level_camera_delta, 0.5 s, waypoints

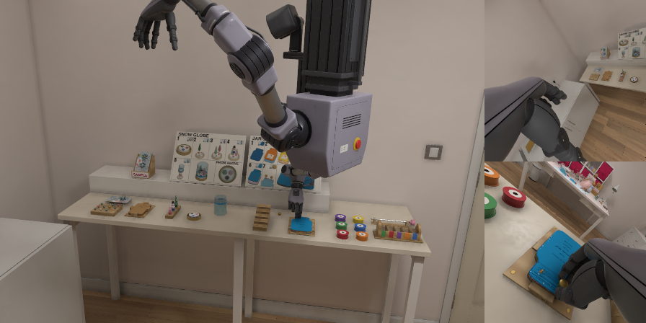R 317 890 1978, 1 100 0, -14 0 -99, 12, tips 15 33 124, 22 60 125, 5 61 125, -11 40 66, -27 38 59. L -234 29 1245, 0 100 0, 74 0 -68, 96, tips 15 12 123, 26 -105 124, 5 -106 125, -16 -106 122, -40 -102 103. Base. Camera 1783, 1 29 96, 100 -2 0

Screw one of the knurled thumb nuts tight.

R501500499500583500488t503531485i499483493m500485492r500500495l500500495 L500500500t500500500 B500500500
